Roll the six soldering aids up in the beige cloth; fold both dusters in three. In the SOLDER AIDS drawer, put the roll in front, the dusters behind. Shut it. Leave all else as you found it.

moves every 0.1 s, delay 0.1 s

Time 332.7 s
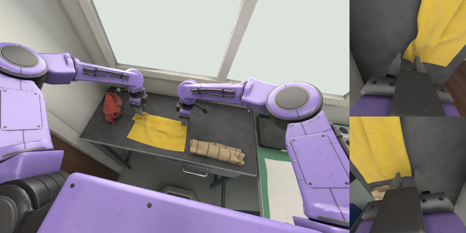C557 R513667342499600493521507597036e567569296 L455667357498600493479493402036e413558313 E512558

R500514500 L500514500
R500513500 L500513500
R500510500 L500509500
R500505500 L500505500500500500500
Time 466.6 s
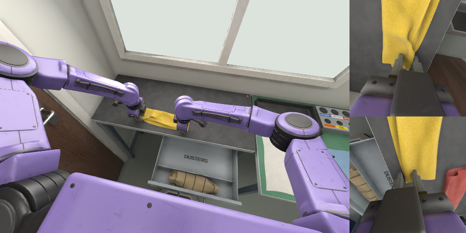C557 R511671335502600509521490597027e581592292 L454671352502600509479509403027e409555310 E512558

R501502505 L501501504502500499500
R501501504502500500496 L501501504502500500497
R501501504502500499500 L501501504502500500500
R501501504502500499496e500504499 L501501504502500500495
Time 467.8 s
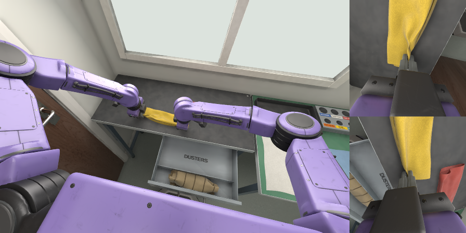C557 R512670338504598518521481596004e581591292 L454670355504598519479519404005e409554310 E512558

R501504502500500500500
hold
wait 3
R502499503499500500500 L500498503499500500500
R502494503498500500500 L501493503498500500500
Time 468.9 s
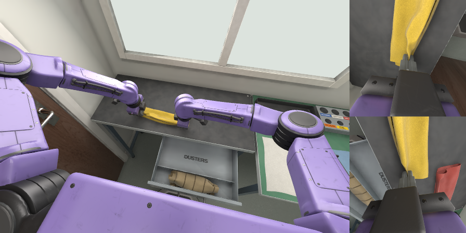C557 R512666338503599516521484596003e582589292 L455666355503599516479516404003e408552308 E512558

R501484500e503495500 L501484498497500500500
R502483500497500501500e504494500 L501483498497500500500
R502482499497500501500e505491500 L501482496497500501500
R502481497497500500500e503490501 L501481495497500501500
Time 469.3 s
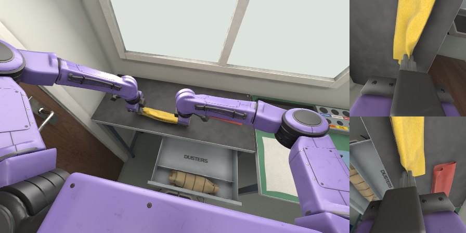C557 R513661338502599513521487597003e583587292 L455661354503599513479513403003e407549307 E512558

R502480497497500500500e502492501 L501480494497500501500
R502480496497500500500e504491500 L501480493
R502480497 L501480494497500501500
R502482497497500501500 L501482494
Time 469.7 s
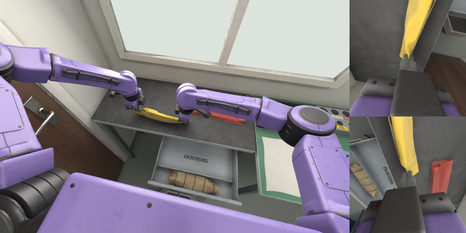C557 R513655337502599510521490597003e584584292 L455655353502599510479510403003e406546305 E512558

R501487497 L501487495
L501493497499500500500
hold
R500499500
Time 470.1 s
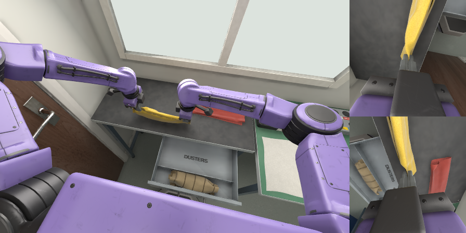C557 R513652337502600508521492597003e585582292 L455652352502600509479509403003e405545304 E512558

L500500500
hold
hold
hold
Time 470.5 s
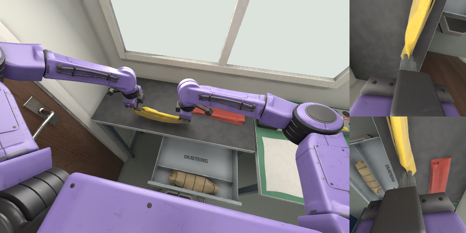C557 R514652337502600508521492597003e585582292 L455652352502600508479509403003e405545303 E512558

hold
hold
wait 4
R508498489501500499500 L508498488501500500500e499497498
R516497478502500499500 L515496475502500500500
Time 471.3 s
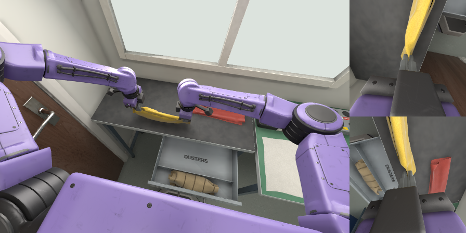C557 R514652336502600508521491597003e586582292 L456652351502600508479509403003e405545303 E512558

R524495469503500499500 L522494464
R527495465503500499500e535492485 L525493460503500499500
R528495464e535493483 L526494459503500499500
R528496466502500499500e534497481 L526496461503500499500
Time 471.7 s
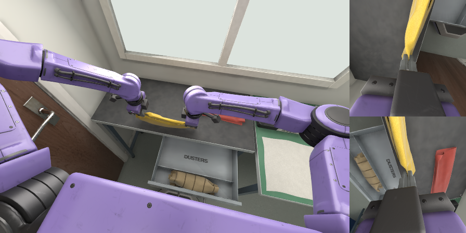C557 R523649325503599513521487597003e596579288 L464649338502599512479513403003e407540302 E512558

R530498467502500499500 L529499464
R534501469503500499500 L533501466502500499500e529488508
R538503470 L538503469503500499500e535491510
R540505472503500499500 L540504471e539493511
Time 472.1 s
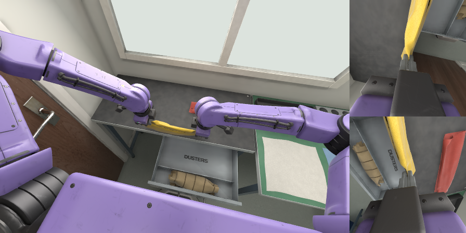C557 R532650316503599516521484597003e608578281 L473650329503599515480515403003e415535304 E512558

R540505472 L540505472503501499500e543495511
R540506472502500499500 L540506473503501499500e544496511
R540506473502501499500 L540507473503501499500e546499510
R539509474503500499500 L540509474503500499500e547502509
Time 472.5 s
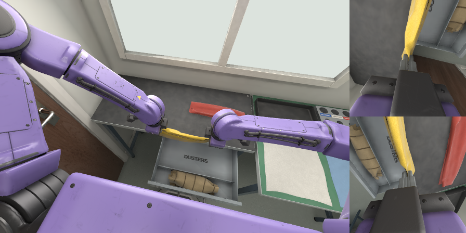C557 R545651308504598518521481596003e619579269 L486651320503598518479518404003e429534307 E512558

R536516479504500499500 L536515479504500499500e546508510
R530524485505500498500 L530523485505500498500
R523531491505500498500 L523530492506500498500
R518535496506500498500 L518535496506500498500
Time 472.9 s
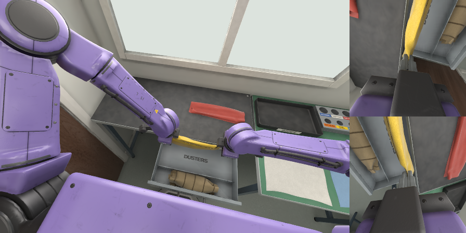C557 R555658303505597523521477595003e626581258 L496657315504597523479523405003e443537311 E512558

R515536499506500498500 L515537499506500498500
R514537500506500499500 L514537500506500498500
R512535501505500499500e500517492 L512535501505500498500
R509532503505500499500 L509532503505500498500
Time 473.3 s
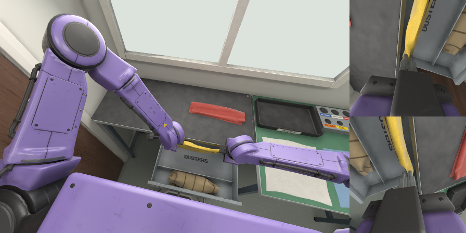C557 R560671302507595529520470593003e627586255 L501671315506596529480530407003e454547315 E512558

R505529505504500499500 L505529505
R503527506 L502527507503501499500e506528507
R502525505503500500500 L501526506e504527506
R501524503 L500524503502500499500
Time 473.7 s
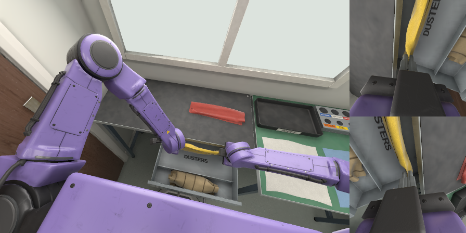C557 R561679304507594532520467592003e626590255 L503679316507595532480532408003e457556317 E512558

R499521498502500500500 L499521498502500500500
R498518492 L498517492
R497515487 L497515488
R497514485 L497514485
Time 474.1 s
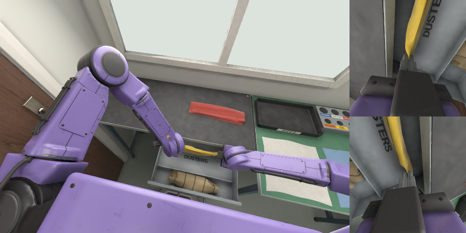C557 R561685302507594533520466592003e625593255 L502685315507594533480534408003e458562318 E512558

R496514484502500500500 L497514484502500499500
R496514483502500499500 L496514483502500499500
R496514482503500499500 L496514483503500499500
R496513483503500499500 L496513483503500499500
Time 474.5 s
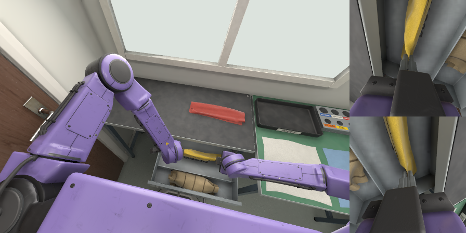C557 R560690297508593535520464591003e624596255 L501690309508593535480536409003e460568318 E512558

R496513484503500499500 L496513483503500499500
R496513485503500500500e498513493 L496513485503500499500
R497513486503500500500 L497514486503500499500
R497513487503500500500 L497514487503500500500
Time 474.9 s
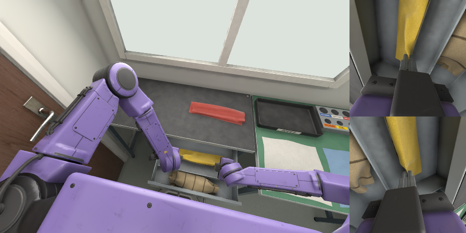C557 R559694292508592538520461590003e624600253 L500693305508592538481539410003e462574318 E512558

R498513489503500499500 L498513489503500500500
R498512491503500499500 L498512490
R498512492 L498511493502500499500
R498511494502500500500 L498510493502500499500
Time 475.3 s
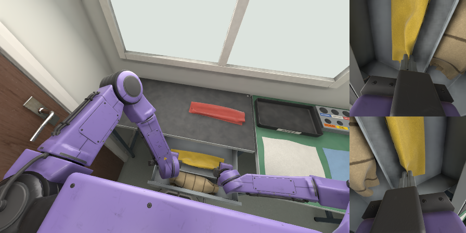C557 R558698289509591541520458589003e623603252 L499697301508591540481541411003e464579317 E512558

R498508495 L499507495
L499504497
hold
L500501500
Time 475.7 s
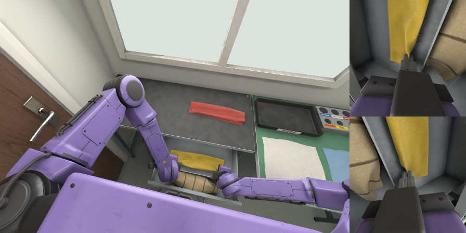C557 R558700288509591542520458588003e622604252 L499699300509591541481542411003e464581317 E512558

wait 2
R501499501500500499510 L500500501500500500510
R501499501500499499500
hold
R500499501500499500505 L500499501500500500505
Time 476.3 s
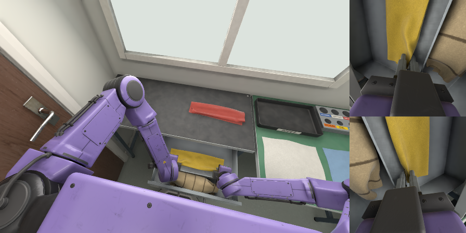C557 R558699288509590542519457588013e622604252 L499699300509591541481542411013e464581317 E512558

R500499501500500500500 L500499501
R500498502 L501498501
R500494500 L500494499
R499490497 L499489497
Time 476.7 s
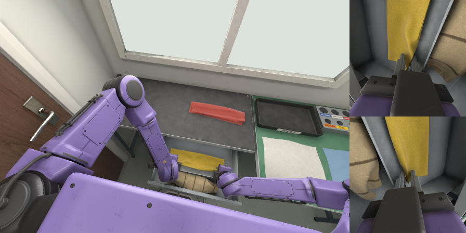C557 R558699289509591542519457589018e622604253 L499699301509591541481542411018e464581317 E512558

R499486494 L498486495
R498484492 L498484493
R498484493 L498484493
R498483494499500500506 L499483494500500500506
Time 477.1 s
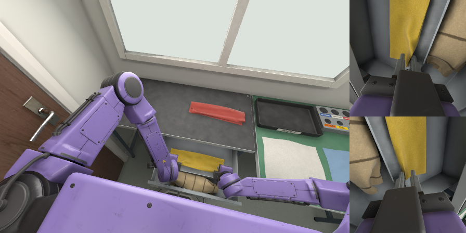C557 R558695287509590542519457589018e624602251 L499695299509591541481542411018e464577317 E512558

R498479495496500501500 L499479495497500501500
R499474497493500501506 L499474497493500502512e488472503
R500470498490500502500 L499470498489500503500
R500469499489500502500 L499469499488500503500
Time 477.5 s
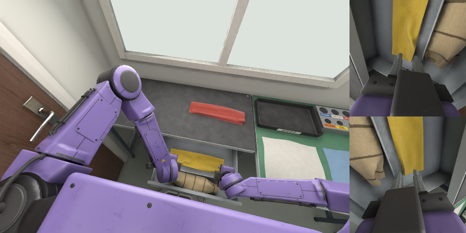C557 R557688285508592538519461590030e626598250 L498688298508592538480538410030e461569318 E512558

R499477499491500502500 L500477499491500502500
R499486500
hold
hold
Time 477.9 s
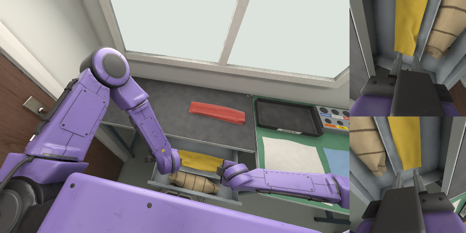C557 R557681285507595529520470593030e628593250 L498681297506596529480529407030e458562318 E512558

R500500500
hold
hold
R505486510498500501503e504490496 L506485511498500500504
R511471521495500501507e507482494 L511470522495500501507
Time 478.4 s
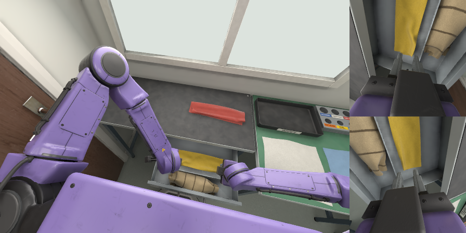C557 R557680285507596529520471593030e628593250 L498680297506596529480529407033e458561318 E512558

R515457531493500502500 L516457532493500501500
R517454534492500502503 L517454535492500502503e477456491
R518455537492500502500 L519455538492500501500
R519459540493500502500 L520459541493500501500
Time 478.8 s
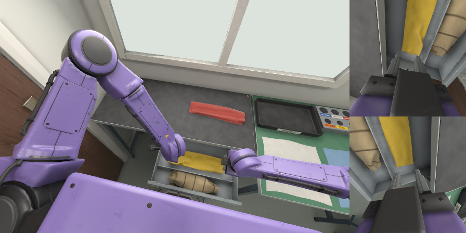C557 R562669294505597522520478595040e630585248 L503668307504597522479522405040e451548315 E512558

R520469544494500502500 L523468547494500501500e485491498
R522479548495500502500 L525479551495500501503e491505503
R524488551496501501500 L527488554495500501500e498516507
R525492553496501501504 L528493556496500501500e504522508
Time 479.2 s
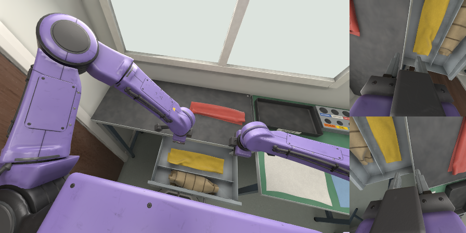C557 R568659308503599515521485597040e630580252 L510658322503599516479516403043e448547316 E512558

R526494553496500501500 L528495557496500501500e508525508
R526495553497500501505 L528495556e512528507
R526495553497500501500 L527495556497500501500
R525495553497500500500e485504526 L527495556497500500503
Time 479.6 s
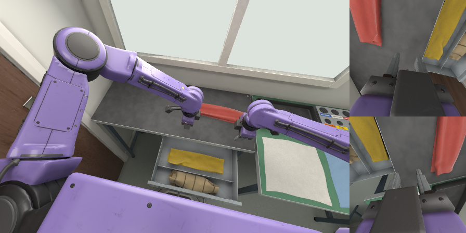C557 R576657325502599511521489597045e626579258 L518657340502599511479511403043e451555318 E512558

R525495553497500500500 L528495556497500500500
R524496549497500500500 L526496554497500500500
R518497536 L519497539
hold
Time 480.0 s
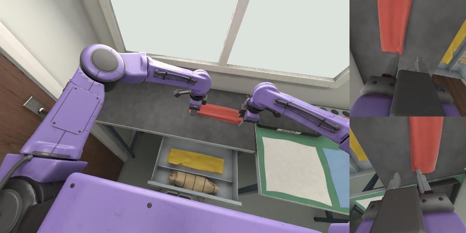C557 R584656343501600506521494598045e621580267 L527655359502600506479506402046e460566318 E512558

L504499507
R500499500501500500500
hold
hold
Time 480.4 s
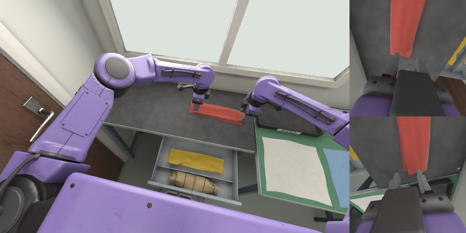C557 R585655345502600507521493597045e620580268 L528655361502600506479507402046e462567318 E512558

hold
hold
R500508500 L500508500500501500497
R500515500500500500497 L501516500
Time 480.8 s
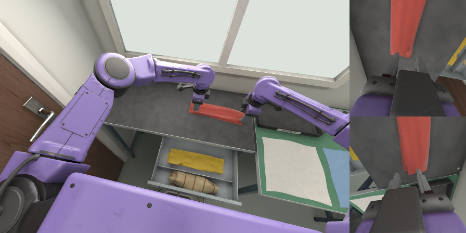C557 R585656345501600507521493597045e620580268 L528655361502600507479507402046e461567318 E512558

R501523500 L502524500501501500497
R502525501 L503526501501500500497e505519499
R502523500501500500500 L502523501
R501519499 L501519500
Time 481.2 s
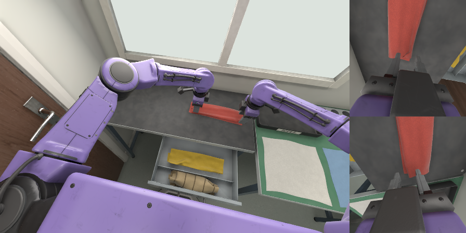C557 R586663345501600507521493598042e619583269 L529663361502600507478507403040e463572317 E512558

R500514500 L500515500501500500500
R499512500e498508501 L500513499
R499511500e498508501 L500511500
R499511500 L500510500
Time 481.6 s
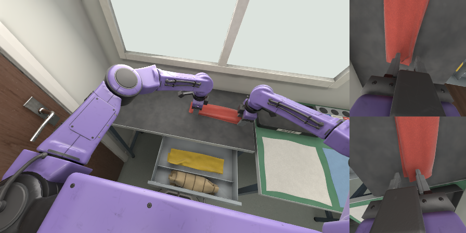C557 R586667345501600507521492597042e618585269 L529667361502600508478508403040e465575317 E512558

R500510500 L500510500
R500510500 L500510500
hold
R500504500
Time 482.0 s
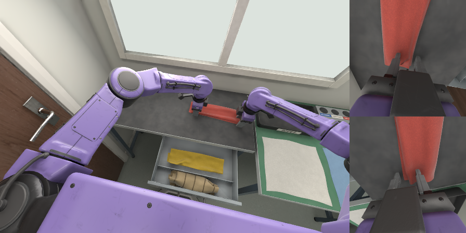C557 R586670345501600507521492597042e618586269 L529670361501600508478508403040e465577317 E512558

hold
hold
hold
R501502500500500500496 L500501501500500500497
